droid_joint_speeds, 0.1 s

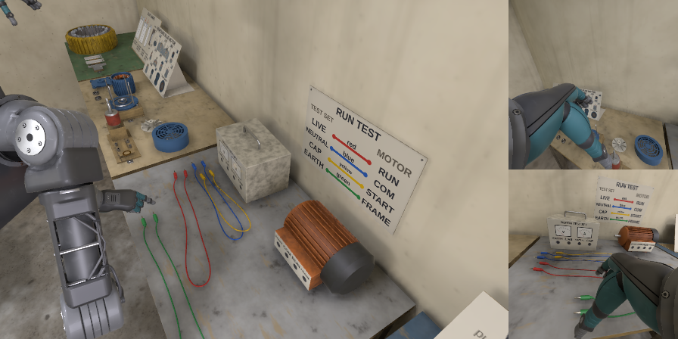R joints -35 19 -46 133 -62 -92 120, 256 -152 102, 46 8 -89, 35 -93 10, 71, tips 15 -12 123, 15 105 124, 6 43 75, -10 41 66. L joints 53 46 -5 104 67 -90 33, 574 318 561, 20 -47 -86, -98 -2 -22, 96, tips 15 12 123, 21 -106 124, 4 -106 125, -13 -107 122. Torso joints 449. Base. Camera -310 -702 840, 73 20 -65, 26 -96 0

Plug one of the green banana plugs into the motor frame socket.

[-0.12, -0.03, -0.06, 0.02, 0.04, -0.20, 0.38, 0.25, 0.000, 0.000, 0.000, 0.000, 0.000, 0.000, 0.000, 0.000, 0.000, 0.000, 0.000, 0.000, 0.00, 0.00, 0.00, 0.00, 0.00, 0.00, 0.00, 0.00, 0.000, 0.000, 0.000, 0.000, 0.000, 0.000, 0.000, 0.000, 0.000, 0.000, 0.000, 0.000, 0.001, 0.000, 0.000, 0.00]
